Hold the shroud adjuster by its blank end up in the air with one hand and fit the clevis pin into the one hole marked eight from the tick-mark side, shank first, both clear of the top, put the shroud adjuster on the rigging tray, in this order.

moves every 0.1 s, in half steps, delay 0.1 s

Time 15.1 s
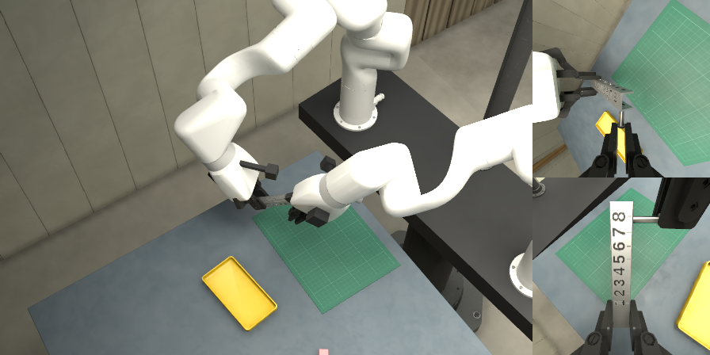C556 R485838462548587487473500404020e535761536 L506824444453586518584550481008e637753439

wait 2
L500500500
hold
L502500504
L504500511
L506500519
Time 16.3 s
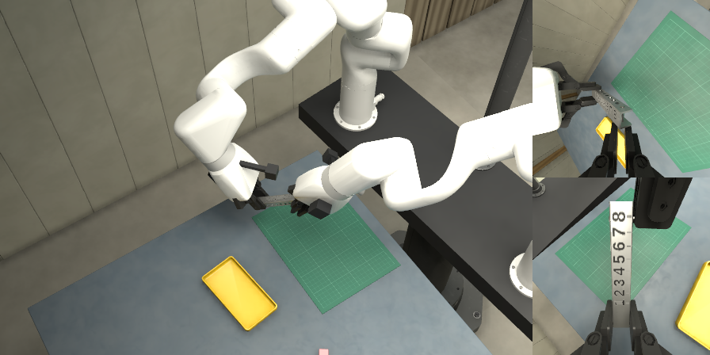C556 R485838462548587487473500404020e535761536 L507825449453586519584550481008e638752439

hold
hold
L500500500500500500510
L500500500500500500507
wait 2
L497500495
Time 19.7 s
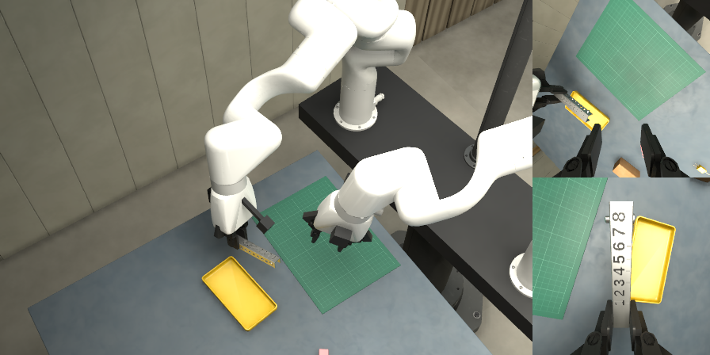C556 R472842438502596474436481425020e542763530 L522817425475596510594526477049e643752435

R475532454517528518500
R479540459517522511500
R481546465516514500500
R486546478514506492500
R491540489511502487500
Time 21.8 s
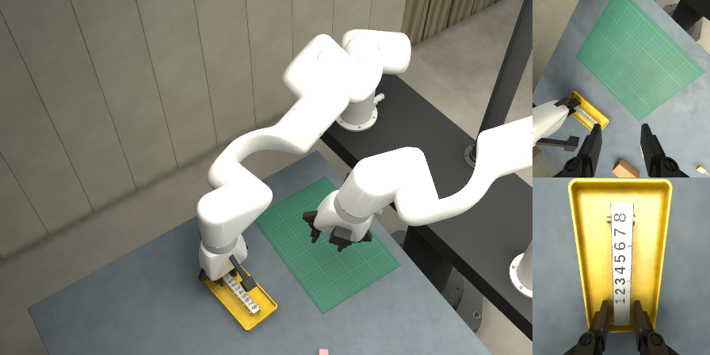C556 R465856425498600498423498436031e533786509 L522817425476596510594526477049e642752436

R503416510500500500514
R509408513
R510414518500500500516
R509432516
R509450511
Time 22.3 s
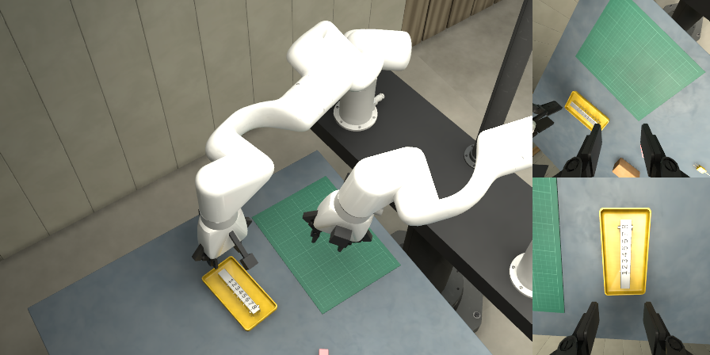C556 R466835428498600498423497436060e533781512 L522817425476596510594526477049e642752436

R507472508
hold
hold
hold
hold
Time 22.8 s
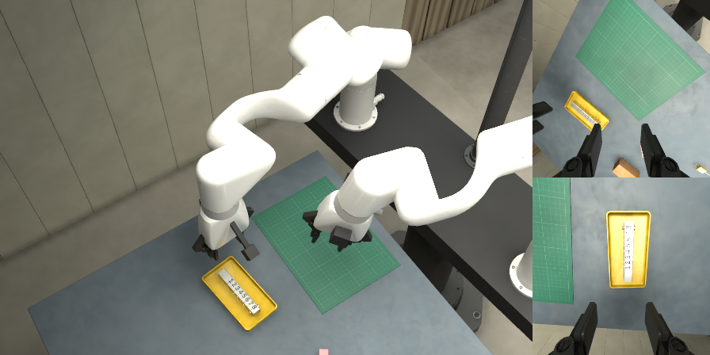C556 R467830429498600498423497436060e533779514 L522817425476596510594526477049e642752436

hold
hold
hold
hold
hold
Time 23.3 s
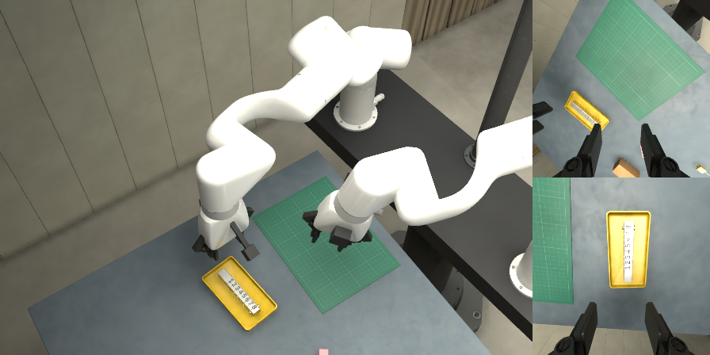C556 R467830429498600498423497436060e533779514 L522817425476596510594526477049e642752436

hold
hold
hold
hold
hold
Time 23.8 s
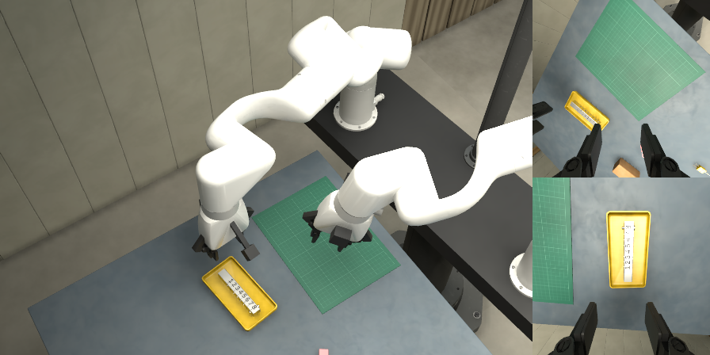C556 R467830429498600498423497436060e533779514 L522817425476596510594526477049e642752436

done
